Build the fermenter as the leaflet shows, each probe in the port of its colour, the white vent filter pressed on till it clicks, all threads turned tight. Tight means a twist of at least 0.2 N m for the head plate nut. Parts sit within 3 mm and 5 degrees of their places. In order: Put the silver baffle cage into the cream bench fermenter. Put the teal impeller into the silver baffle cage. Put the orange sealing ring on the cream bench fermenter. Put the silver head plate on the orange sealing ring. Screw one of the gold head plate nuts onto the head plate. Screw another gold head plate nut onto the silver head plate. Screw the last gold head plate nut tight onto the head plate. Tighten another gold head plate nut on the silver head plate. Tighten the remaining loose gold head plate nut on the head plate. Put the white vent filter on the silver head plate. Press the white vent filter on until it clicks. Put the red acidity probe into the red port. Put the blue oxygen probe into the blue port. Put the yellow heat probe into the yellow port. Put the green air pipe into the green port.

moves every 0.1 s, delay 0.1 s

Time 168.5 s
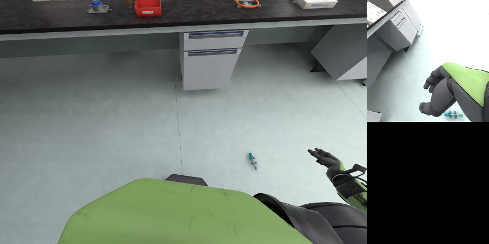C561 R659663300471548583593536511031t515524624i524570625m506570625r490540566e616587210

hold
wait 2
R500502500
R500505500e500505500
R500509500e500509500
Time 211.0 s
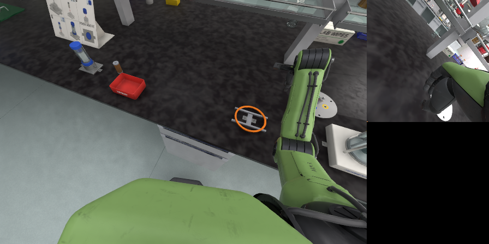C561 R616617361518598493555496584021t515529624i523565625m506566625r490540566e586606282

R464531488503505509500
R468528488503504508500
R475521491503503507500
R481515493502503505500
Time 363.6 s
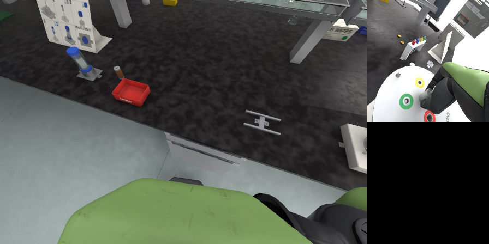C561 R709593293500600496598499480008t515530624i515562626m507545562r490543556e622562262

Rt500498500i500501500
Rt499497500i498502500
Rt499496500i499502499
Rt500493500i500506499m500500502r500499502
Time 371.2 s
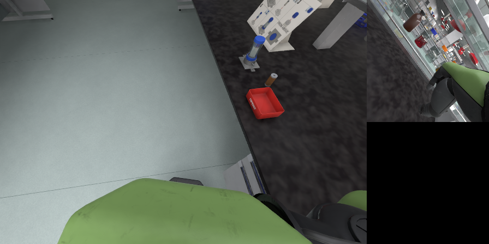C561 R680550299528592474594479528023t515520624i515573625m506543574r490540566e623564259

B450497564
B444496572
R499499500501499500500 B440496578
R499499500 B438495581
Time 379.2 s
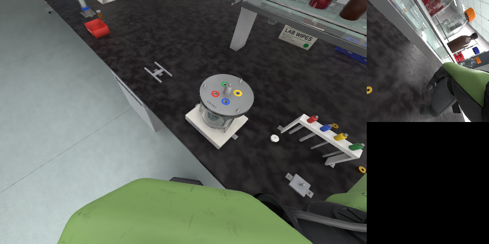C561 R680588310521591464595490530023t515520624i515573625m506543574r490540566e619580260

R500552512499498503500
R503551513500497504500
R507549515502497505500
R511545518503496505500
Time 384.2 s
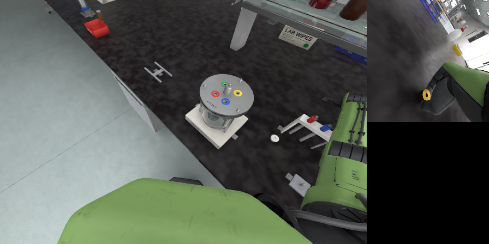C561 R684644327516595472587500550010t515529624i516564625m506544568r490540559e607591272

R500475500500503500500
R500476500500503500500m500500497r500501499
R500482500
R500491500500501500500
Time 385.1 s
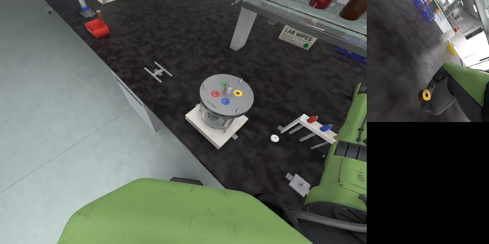C561 R684634327515594471589500546011t515529624i516564625m507544563r489543556e609589271

R483465498497501498500
R478457496497501498500
R475452495497500497500
R476450495498499497500
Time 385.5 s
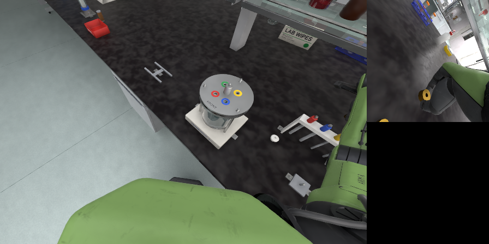C561 R677621326518593468589499545011t515529624i516564625m507545563r489543556e610590268

R477449495498499498500
R480451496499498499500
R484459499499497499500
R488470501500497500500
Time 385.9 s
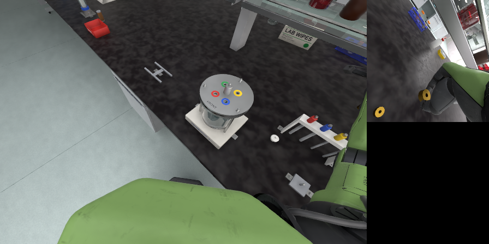C561 R668601324522592467588496547011t515529624i516564625m507545563r489543556e612588267

R493484501
hold
hold
hold
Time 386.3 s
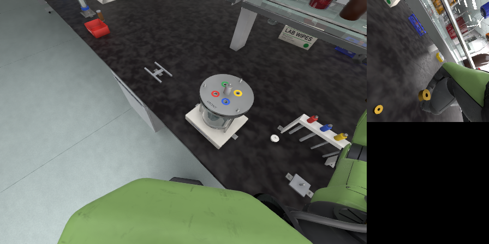C561 R665593325523592467587496549011t515529624i516564625m507545563r489543556e612586268

B500500505
B500500516
B500500529
B500500531
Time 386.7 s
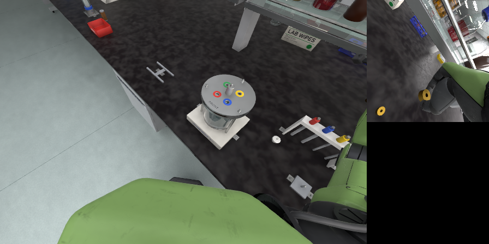C561 R665593325522592467587496549011t515529624i516564625m507545563r489543556e613586267

R499499501 B500500520
R500499499 B496500511
B487500515
R500499498 B474499530
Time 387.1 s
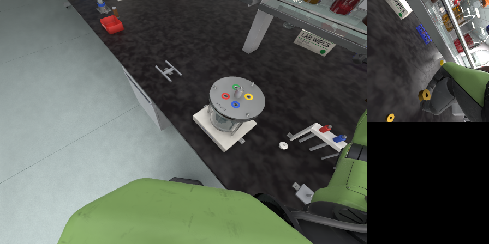C561 R665593324523592467587496549011t515529624i516564625m507545563r489543556e612586268

R498498499 B463498545
B453498557
R498498500 B446497566
B439496574
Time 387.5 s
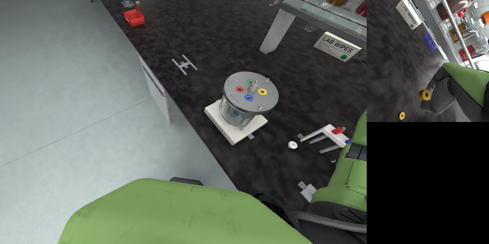C561 R665593325522592467587496549011t515529624i516564625m507545563r489543556e614586268

R499500500500499500500 B435495580
B432495581
B433495580
Rt502513496i501489497 B436495576
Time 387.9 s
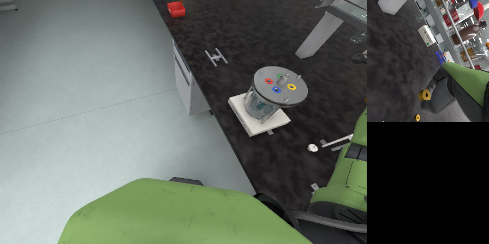C561 R665593325523592467587496550011t515529624i516564625m507545563r489543556e614586269

R501500500 B440495571
B447496563
B456497551
R501500500 B466498538
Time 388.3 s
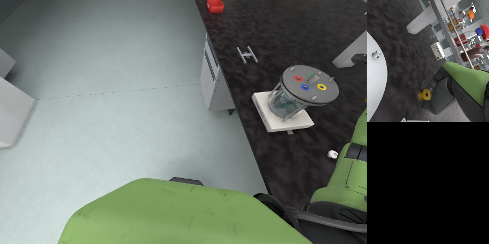C561 R665593325523592467587496550010t516529624i515565625m507545563r489543556e614586269

B477499525
B489499512
R501501500500501500500
R501501501
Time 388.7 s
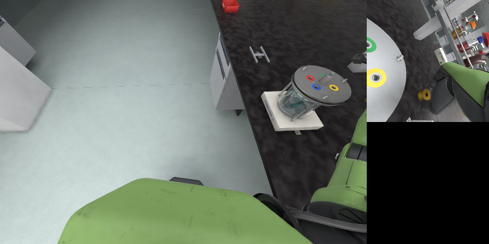C561 R665593325523592467587496550010t516529624i515565625m507545563r489543556e612586269

hold
Rt500512497i502488497
hold
hold
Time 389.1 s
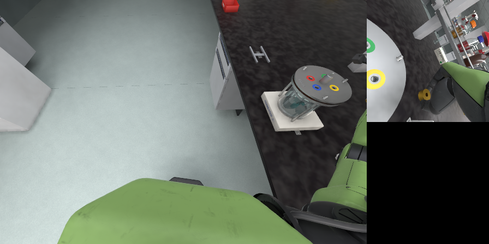C561 R665593325523592467587496549010t516530624i515565625m507545563r489543556e612586268

hold
R498496506501498501500 B500500500
R496492513502496502500
R494488520503494503500
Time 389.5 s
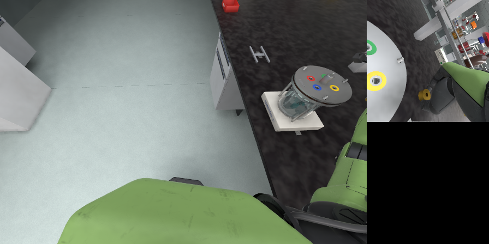C561 R665592326522592468586496550010t515530624i515565625m507545563r489543556e612586269

R493486526503491503500
R491483531503488503500
R490481534502486502500
R489484532502486501500
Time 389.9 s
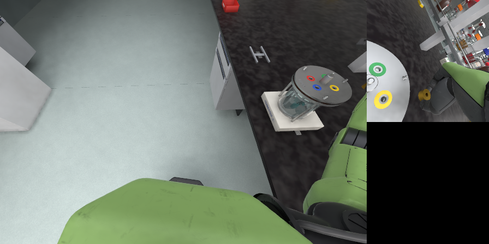C561 R662587337522594474579498561010t515530624i515565625m507545563r489543556e609582277

R490490529501488501500
R492499523500491500500
R494504517500493500500
R497505510
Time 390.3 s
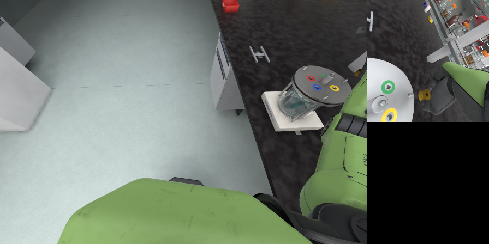C561 R659584348525594479568498573010t515530624i515565625m507545563r489543556e605578285

hold
hold
hold
R500505499501502500500
R500511499503504500500
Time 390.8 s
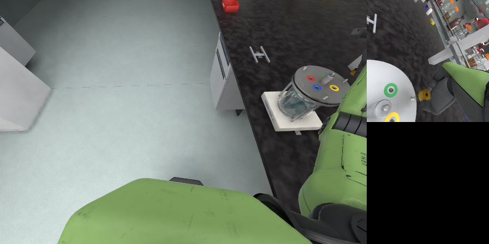C561 R658585350525595479567498574010t515530624i515565625m507545563r489543556e604579286

R500513499503504500500
R500511499502503500500
R499510499
R499510499500501500500
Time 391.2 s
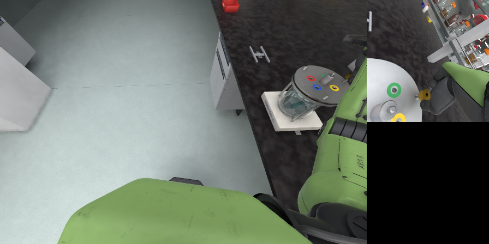C561 R658590350524595481571496571010t515530624i515565625m507545563r489543556e604582284

R500509500
R500508500500501501500
R501505500499502503500
R501502500499503504500
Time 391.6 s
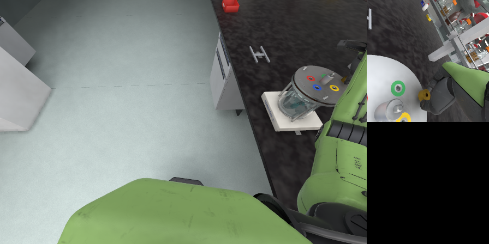C561 R658594350523595480572497570010t515529624i515565625m507545563r489543556e604584283

R501500500501506505500
R502500500504509505500
R502500499506512505500
R502500499508514505500
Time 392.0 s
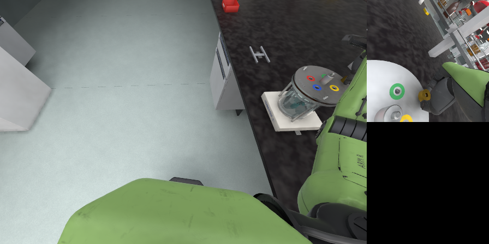C561 R658594350515597482578500562010t514529624i515564625m507545563r489543556e604581285

R502500499508515505500
R502500499508516505500
R502500499509516505500
R501500499508515504500
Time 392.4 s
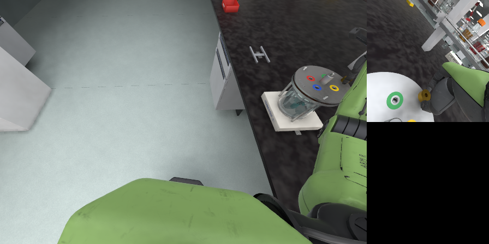C561 R658594350504600491590500544011t514528624i516563625m507545563r489543556e604580285

R501500499507512503500
R501500499505509502500
hold
R500500500501502500500
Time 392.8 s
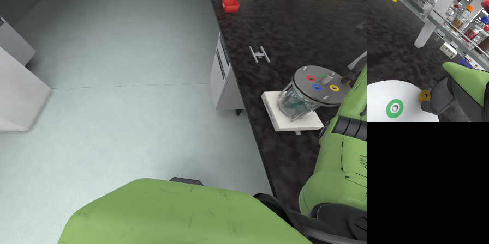C561 R659593349500600500596500530011t513528624i516563625m507545563r489543556e605580284

hold
Rt504514496
Rt503511498i501493498
Rt501504499i500497499
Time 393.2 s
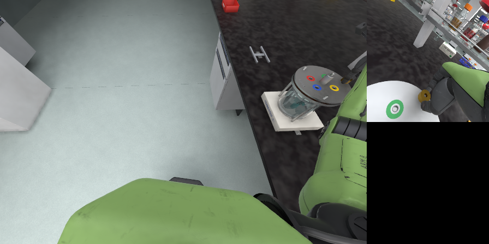C561 R658594349500600500596500529011t513528624i516563625m507545563r489543556e605580284

R500500500500499499500t500499500i500501500
R500500500500499498500t500498500i500502500
R499500500501499497500t500497500i500503500
R498498501503496493500t500496500i500504500
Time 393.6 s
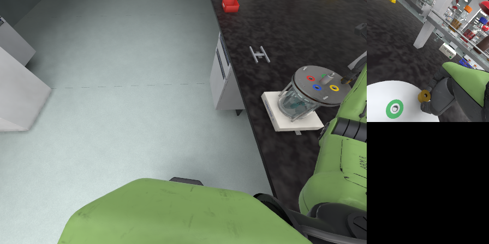C561 R658593349502600500595498530014t513526624i515565625m507545563r489543556e605581284

R497497501504494489500t501489500i500512500m500499505r500498504
R504498503503495491500t502489500i500512500m500498507r501497506
R512499506502496496500t502492500i500510500m500498508r501498508
R513499511500496499500m500500506
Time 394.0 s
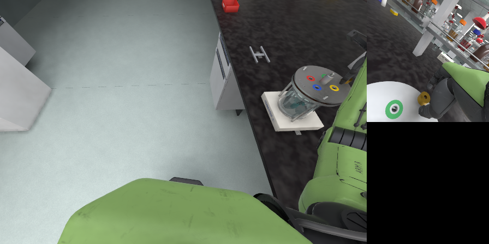C561 R660593350513599505592486536029t514516624i515577625m507543568r490540560e606586280

R508500514500495500500m500501505r500500504
R506500513500496500500t502505500
R507501510500497500500t503510500
R510501505t503513500r500500501
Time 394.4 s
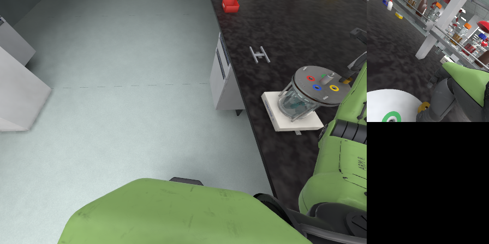C561 R663592355512599505590486541042t514504624i515579625m507543574r490540565e605582283

R512502501t501516500
R513501496500502500500t498517499
R512501491500503500500t494516499
R509500487500504499500t491510499
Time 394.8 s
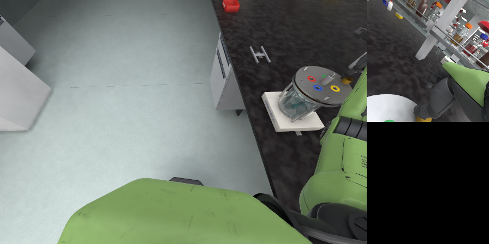C561 R666593355512599506591487540031t525516624i515579625m507544574r490540566e606580283

R506500485500504499500
R499500486499504500500t487497500
R493501491500503500500t492493500
R489500498t495492500
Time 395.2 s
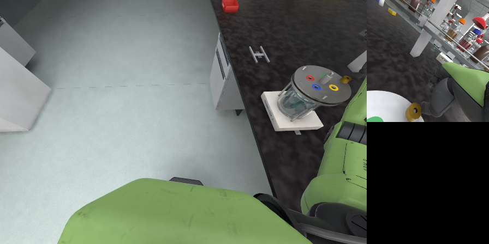C561 R667593350513599505593486535022t513525623i515579625m507544574r490540566e607581281

R489501501500500500500t498492501
R490500505500498501500t501492501
R491500508500497501500t504492501
R493500512500496500500t507494501
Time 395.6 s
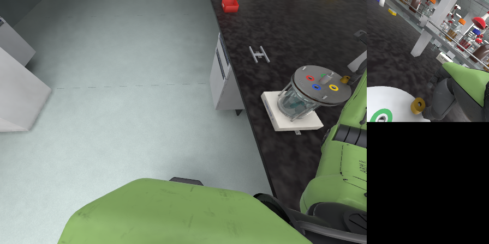C561 R664593351513599505592486536031t506516623i515579625m507544574r490540566e606583280

R496500513500495500500t510497501
R501500513500496500500t513502502
R506500510500497500500t513507501
R510501505t510511501
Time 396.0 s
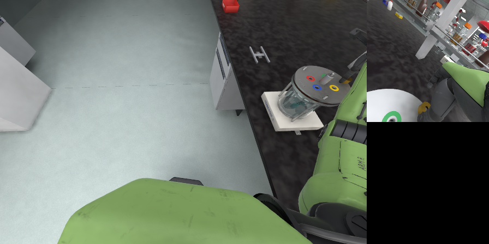C561 R663593355512599505590487541043t514503624i515579625m507544574r490540566e605582283

R512501501t505513500
R512500496501502499500t500514500
R511499491501503499500t496512500
R509500487500504500500t493510500
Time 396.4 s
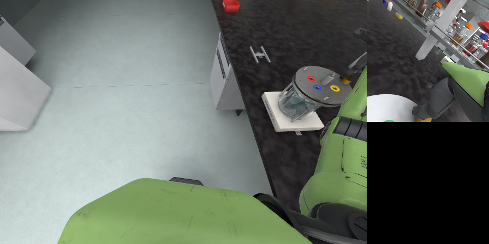C561 R666593355513599506590486540033t527513624i515579625m507544574r490540566e605580283

R506500485499505500500t488506499
R501501485499504500500t486499500
R495502488499503500500t485492501
R490502495t487486501
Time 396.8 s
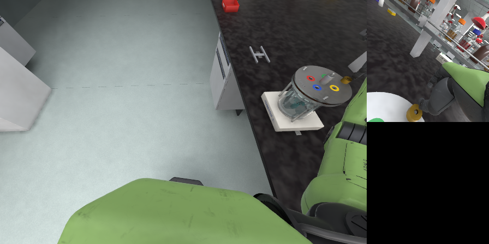C561 R667592350513599505593486534017t519529622i515579625m507544574r490540566e607581281

R488502502500499500500t492486501
R489501507500498500500t496488500
R491500509500496500500t501491500
R494499511500495500500t505495500
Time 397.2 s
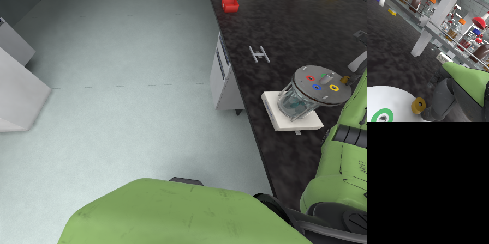C561 R664593351513599505592486535034t506513623i515579625m507544574r490540566e606584280

R497499512500496500500t507499501
R502500511500497500500t508503501
R506500509500497500500t510507501
R510501506t509511501
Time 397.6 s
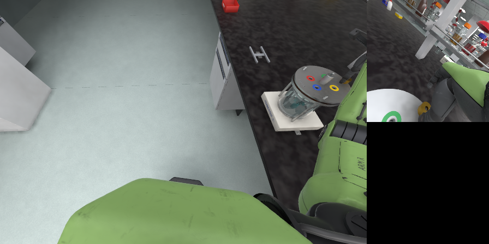C561 R663593355513599505590486541044t510503624i515579625m507544574r490540566e605583283

R512501502t507514501
R513501496501502500500t502517500
R512500492500503499500t498517500
R510500491500502499500t493515499
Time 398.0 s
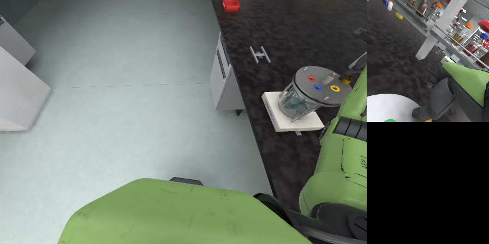C561 R666593355512599506591486540034t525512624i515579625m507544574r490540566e605580283

hold
Rt488504500
Rt488497500
R500500499500500500500t490494501
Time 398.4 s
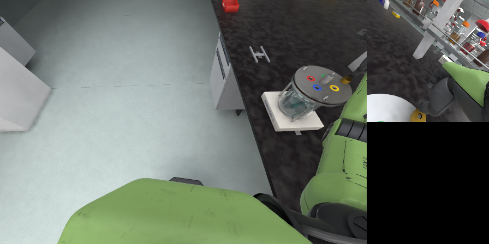C561 R668593353513599506591486539020t519526623i515579625m507544574r490540566e606580283

R499501497500502500500t491491501
R498501492500503500500t494489501
R496501489499504500500t498487501
R494501490499504500500t500486501
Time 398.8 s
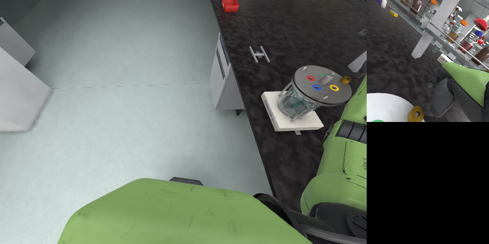C561 R668593351513599505592486536023t509523623i515579625m507544574r490540566e606581282

R491500495500502500500t503488500
R490501499t505492500
R490500504500498500500t506496500
R492500507500497500500t506499501
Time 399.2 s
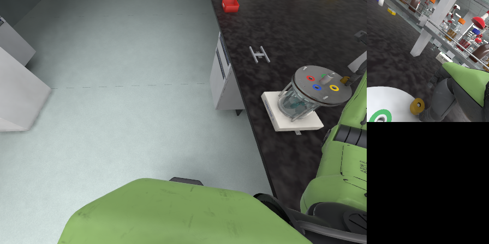C561 R664593350513599505593486534038t510509624i515579625m507544574r490540566e607583280

R495500511500496500500t506502501
R498500512500496500500t505505501
R503500511500496500500t505508500
R506500509500497500500t503509500
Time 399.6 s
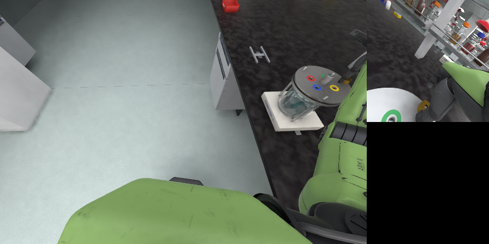C561 R663593354513599506591486540041t516505625i515579625m507544574r490540566e605583282

R509500504t501511500
R511500500t498512500
R512500495500502500500t496513499
R512500491500503500500t493512499
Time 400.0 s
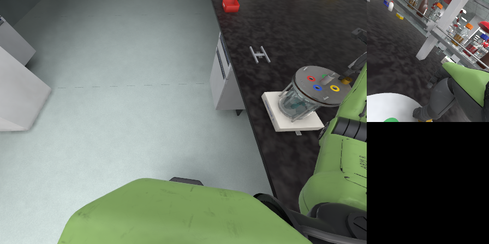C561 R665593356512599506590486541036t523510625i515579625m507544574r490540566e605581284

R509500487500504500500t491508499
R506500484499504499500t489506499
R502500484499504499500t486501500
R496500487499503500500t484492501
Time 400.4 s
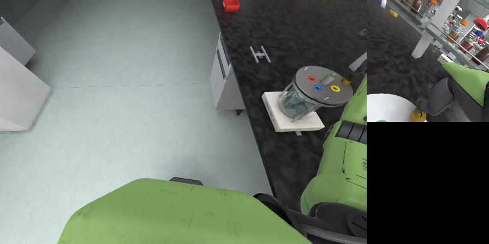C561 R668593351513599505592486536018t522528622i515579625m507544574r490540566e606581281

R491500496t488489501
R489501502t492490500
R490501506500498500500t501494501
R491500508500496500500t507496501
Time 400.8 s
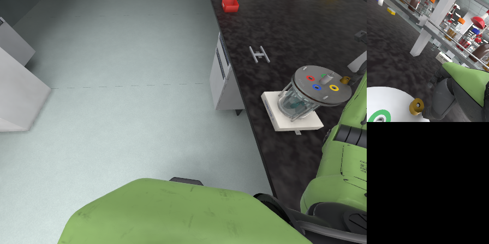C561 R665593350513599505593486534030t506517623i515579625m507544574r490540566e607583280

R493499511500495500500t510498501
R495499514500495500500t512500501
R500500515500496500500t514503501
R506501513501497500500t513508501
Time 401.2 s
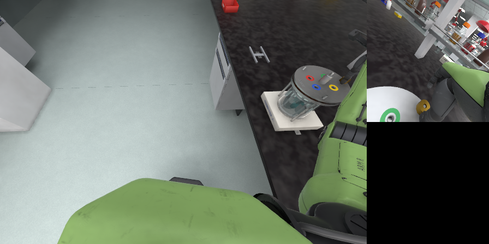C561 R662593354513599505590486541041t511506624i515579625m507544574r490540566e605583283

R512501506t508511500
R513500499500500500500t502508500
R512499494500502500500t499506499
R510499490500503500500t496504500
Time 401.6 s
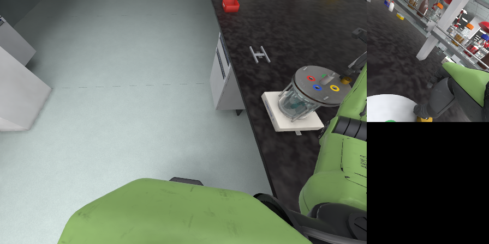C561 R666593356512599506590486542030t525516624i515579625m507544574r490540566e605580284

R508500486500505500500t494501500
R504501483500505500500t489497500
R499501484499505500500t487493501
R493502488499503500500t487488501
